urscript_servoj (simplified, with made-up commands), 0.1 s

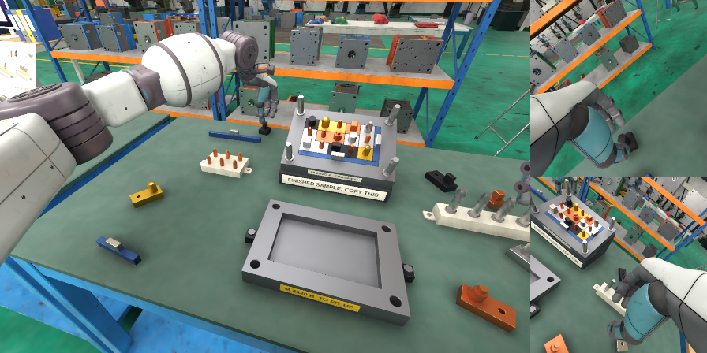R joints 114 76 -58 131 76 -80 44, 621 -303 172, 0 0 -100, 98 17 0, 34, tips 21 31 153, 34 85 154, 9 86 155. L joints 122 34 -78 59 73 -61 15, 1037 254 73, -1 -1 -100, -98 19 1, 31, tips 21 -32 153, 33 -84 154, 9 -83 154. Torso joints 282. Base. Camera 260 25 424, 76 23 -61, 29 -96 0
right: servoj([1.9950, 1.3328, -1.0178, 2.2825, 1.3184, -1.3980, 0.7620])
right: rq_move(182)
right: set_thumb([0.021, 0.031, 0.153])
right: set_index([0.034, 0.085, 0.154])
right: set_middle([0.009, 0.086, 0.155])
left: servoj([2.1328, 0.5907, -1.3603, 1.0332, 1.2808, -1.0659, 0.2684])
left: rq_move(188)
left: set_thumb([0.021, -0.032, 0.153])
left: set_index([0.033, -0.084, 0.154])
left: set_middle([0.009, -0.083, 0.154])
set_torso([0.282])
set_base([0.000, 0.000, 0.0000])

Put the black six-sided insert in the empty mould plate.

right: set_thumb([0.022, 0.031, 0.153])
left: servoj([2.1305, 0.5871, -1.3593, 1.0236, 1.2815, -1.0622, 0.2621])
left: set_thumb([0.022, -0.032, 0.153])
left: set_index([0.034, -0.085, 0.154])
left: set_middle([0.009, -0.084, 0.154])
